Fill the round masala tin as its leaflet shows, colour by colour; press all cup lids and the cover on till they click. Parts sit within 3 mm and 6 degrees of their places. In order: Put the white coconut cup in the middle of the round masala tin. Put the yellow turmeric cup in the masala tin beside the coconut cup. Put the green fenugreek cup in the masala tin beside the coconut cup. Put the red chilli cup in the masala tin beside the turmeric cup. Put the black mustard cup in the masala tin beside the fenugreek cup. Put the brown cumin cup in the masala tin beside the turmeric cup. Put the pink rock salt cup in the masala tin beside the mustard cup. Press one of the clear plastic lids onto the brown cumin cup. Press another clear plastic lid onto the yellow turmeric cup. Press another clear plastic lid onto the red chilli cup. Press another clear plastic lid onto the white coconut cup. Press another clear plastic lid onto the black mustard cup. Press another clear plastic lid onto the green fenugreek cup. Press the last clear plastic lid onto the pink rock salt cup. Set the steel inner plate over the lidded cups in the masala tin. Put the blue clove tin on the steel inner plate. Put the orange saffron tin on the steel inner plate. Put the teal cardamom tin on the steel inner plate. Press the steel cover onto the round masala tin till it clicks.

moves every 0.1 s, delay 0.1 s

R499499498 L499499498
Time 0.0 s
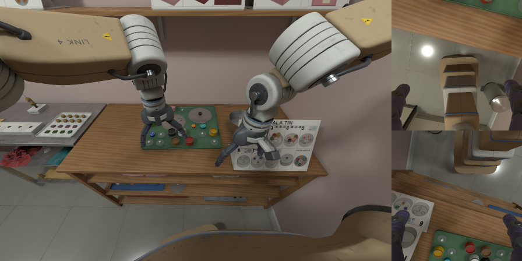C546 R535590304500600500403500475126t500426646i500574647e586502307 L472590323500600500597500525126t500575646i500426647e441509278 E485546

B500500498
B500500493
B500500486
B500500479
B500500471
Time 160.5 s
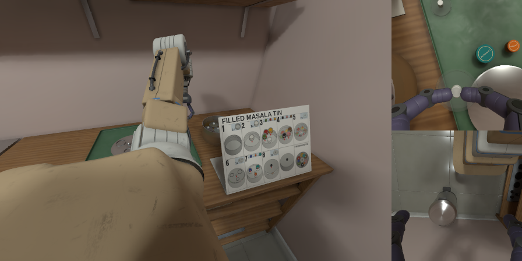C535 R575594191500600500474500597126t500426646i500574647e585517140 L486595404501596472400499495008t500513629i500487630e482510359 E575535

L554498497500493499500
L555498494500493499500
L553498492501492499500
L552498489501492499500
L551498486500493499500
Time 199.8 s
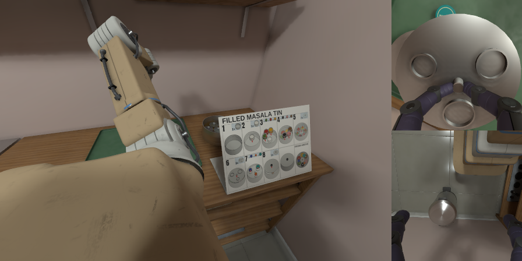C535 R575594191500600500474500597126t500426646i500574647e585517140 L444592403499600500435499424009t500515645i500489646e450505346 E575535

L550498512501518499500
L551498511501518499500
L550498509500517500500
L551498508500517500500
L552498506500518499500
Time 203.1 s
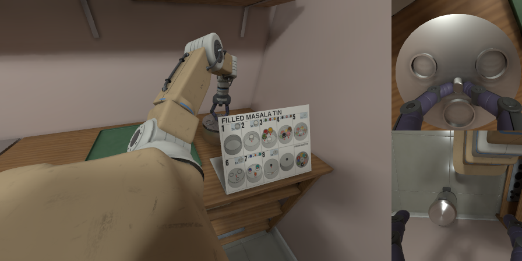C535 R574594191500600500474500597126t500426646i500574647e585517140 L534596409500600500402500520009t500515645i500489646e506511355 E575535

L500515498
L499512498
L499509498
L499506499
L499504498
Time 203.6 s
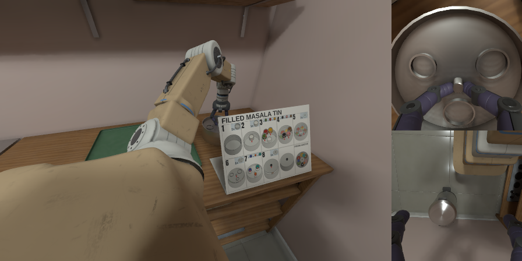C535 R574594191500600500474500596126t500426646i500574647e585517140 L534604409500600500402500520009t500515645i500489646e506515356 E575535

L499502498
hold
Lt500481490i500527485
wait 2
L499499498t500490496i500515494
Lt500500501i500501500
Lt500502500i500498500
Lt500503500i500497500
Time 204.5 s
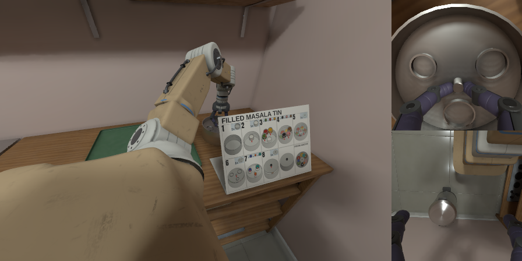C535 R574594191500600500474500596126t500426646i500574647e585517140 L534605409500600500402500520011t500517646i500488646e506516357 E575535

hold
L499498499
Lt500499500
Lt500499500i500496500
L499491498t500511500i500485500
L498479498t500514501i500483501
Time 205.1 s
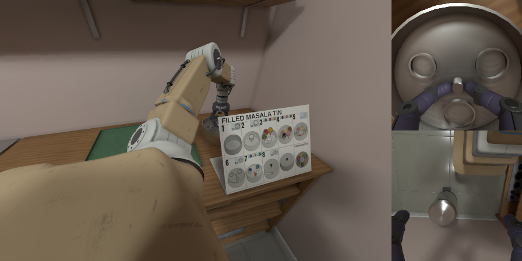C535 R574594191500600500474500596126t500426646i500574647e585517140 L534605409500600500402500520017t500518645i500484646e506516357 E575535

L487472499
L469472500499498500500i500493500
L454478499497496501500
L447488499497495501500e474487499
L445496497498495501500
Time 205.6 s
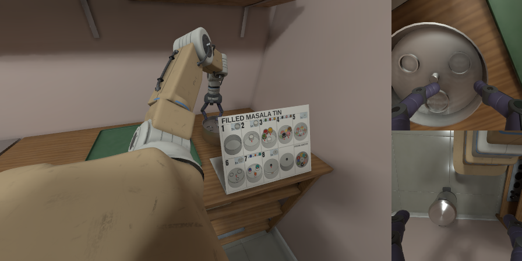C535 R574594191500600500474500596126t500426646i500574647e585517140 L520593410500600498401500516046t500532646i500469647e498508356 E575535

L444498495497495501500
L445498493497496501500
L444498491497496501500
L446499489498496501500
L446499488498495501500
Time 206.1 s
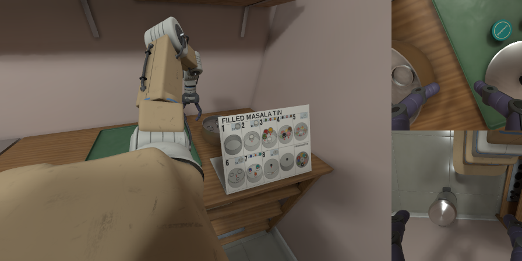C535 R575594191500600500474500596126t500426646i500574647e585517140 L491593407500600493400501508047t500532646i500468647e480503355 E575535

L447498487497495501500
L446498484497495501500
L447498483497496501500
L446498481497496501500
L448498479498496501500
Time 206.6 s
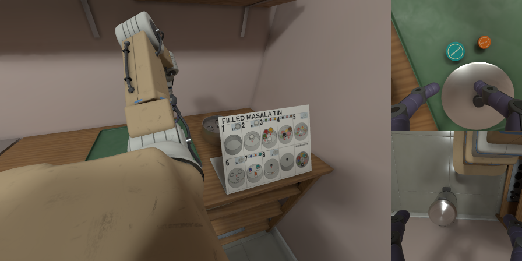C535 R575594191500600500474500596126t500426646i500574647e585517140 L462593400501599488400501499047t500532646i500468646e465501351 E575535

L450498477498495501500
L450498476497495501500
L450498475497496500500
L451499473497496500500
L451498472497495501500
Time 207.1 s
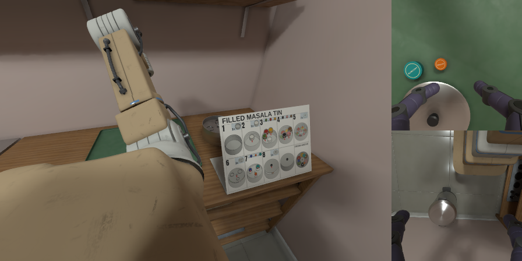C535 R575594191500600500474500596126t500426646i500574647e585517140 L436593387502599484400501491047t500532646i500468646e453501345 E575535

L453498470497495501500
L454498469498496500500
L455498467498496500500
L457499466497495500500
L457499464497495500500
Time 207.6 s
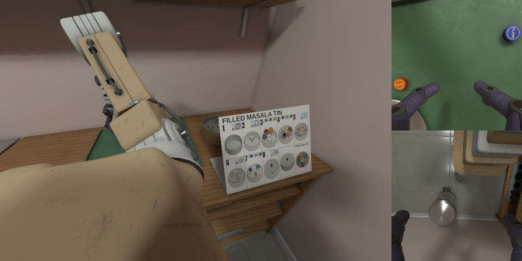C535 R575594191500600500474500596126t500426646i500574647e585517140 L411593371504598480402501482047t500532646i500468646e443502339 E575535

L459499464497495500500
L460501462497495500500
L462504461497496501500
L466509463498496501500
L473516470498497500500
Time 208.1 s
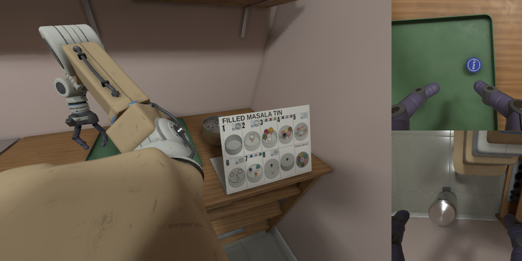C535 R575594191500600500474500596126t500426646i500574647e586517140 L390595351507597475404501473047t500532646i500468646e434506333 E575535

L482520480498498500500
L491519489499499501500
L497513495
L500505498
hold
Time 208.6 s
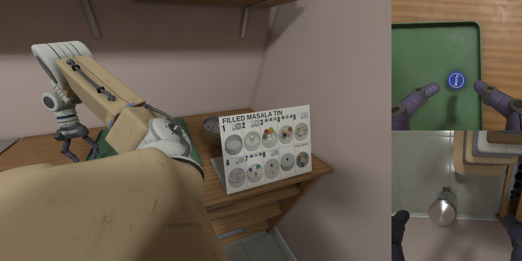C535 R575594191500600500474500596126t500426646i500574647e586517140 L383604344508596474404500471047t500532646i500468646e428513331 E575535

hold
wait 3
L501499500
hold
hold
L500499499
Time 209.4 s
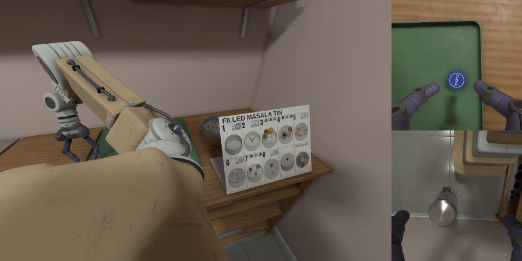C535 R575594191500600500474500596126t500426646i500574647e586517140 L384604344508596474404500471047t500532646i500468646e428514331 E575535

hold
L500500499
L500507499
L500515499
L500523499
L500527499
L500524499
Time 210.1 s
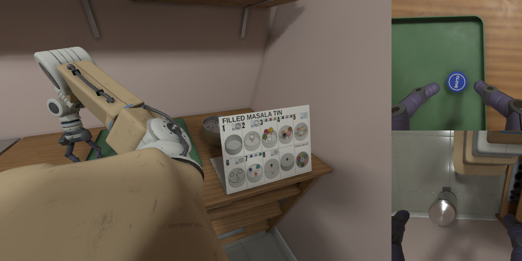C535 R575594191500600500474500596126t500426646i500574647e586517140 L384610344508596474404500471047t500532646i500468646e426517332 E575535

L500517499t500499500i500501500
L500510499t500495499i500507499
L500505499t500499500i500501500
Lt500494499i500508499
L500500499t500501500i500499500
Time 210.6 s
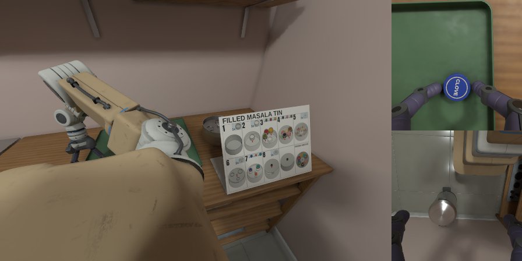C535 R575594191500600500474500596126t500426646i500574647e586517140 L384619344508596474404500471040t500529646i500472646e424524332 E575535

hold
Lt500496501i500504501
Lt500496501i500504501
Lt500495500
Li500503499
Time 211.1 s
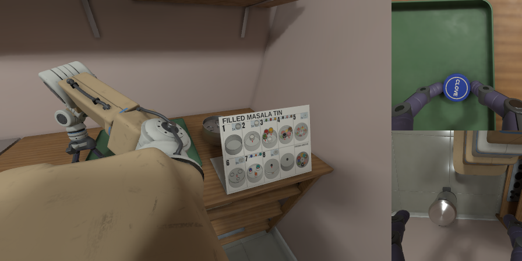C535 R575594191500600500474500596126t500426646i500574647e586517140 L384620344508596474404500471035t500526647i500474647e424525332 E575535

Lt500493498i500511497
Lt500488496i500518494
Lt500486495i500520493
Lt500485495i500521493
Lt500486496
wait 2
L500486499
L500471499
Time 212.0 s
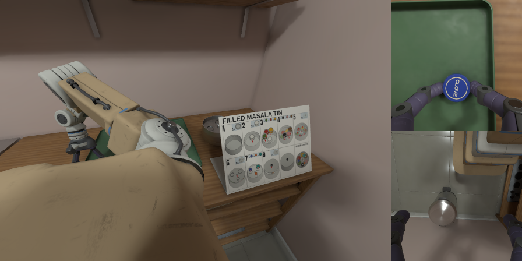C535 R575594191500600500474500596126t500426646i500574647e586517140 L384619344508596474404500471032t500524646i500476646e424525332 E575535

L501457500
L503451504
L509454517500503499500
L516465530500507499500
L523479540500509499500
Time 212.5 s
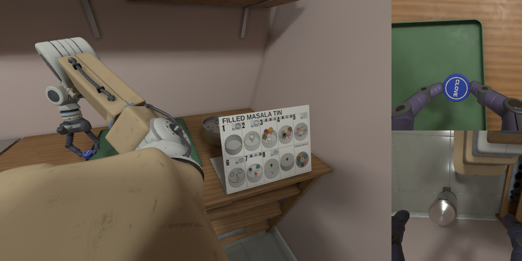C535 R575594191500600500474500597126t500426646i500574647e586517141 L386598349507596474404500474032t500524646i500476646e430512333 E575535

L528491544500510499500
L532497544500510500500
L534499543500510500500
L536499541500510499500
L537499538501510499500
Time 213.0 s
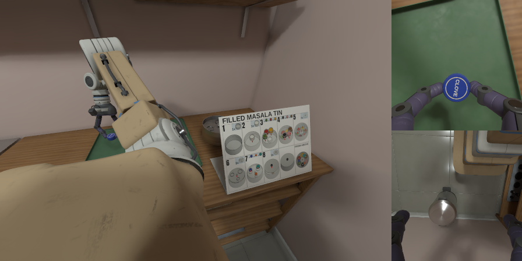C535 R575594191500600500474500596126t500426646i500574647e585517140 L402594373502596472400499492032t500524646i500476646e442512345 E575535

L539499536501510499500
L542499534501510499500
L543499531500510499500
L545498530500510500500
L546499527501510499500
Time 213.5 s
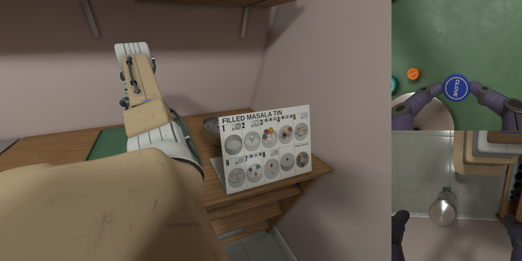C535 R575594191500600500474500597126t500426646i500574647e585517140 L425594392496596472401500511032t500524646i500476646e456514355 E575535

L547499524501510499500
L549499522501510499500
L550498520501510499500
L551498517500510499500
L552498514500510499500
